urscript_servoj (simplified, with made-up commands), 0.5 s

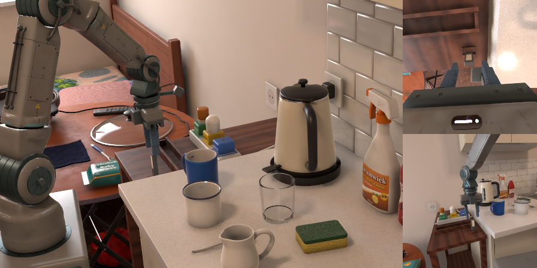R joints -38 15 -2 120 0 44 30, 388 245 84, 0 0 -100, 12 -99 0, 47. Torso joints 506. Camera 166 -1399 814, 20 90 -39, 97 -24 -7
servoj([-0.6658, 0.2698, -0.0272, 2.1024, 0.0064, 0.7666, 0.5179])
rq_move(145)
set_torso([0.506])

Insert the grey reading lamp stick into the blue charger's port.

servoj([-0.6603, 0.3412, -0.0198, 2.1304, 0.0155, 0.6732, 0.5123])
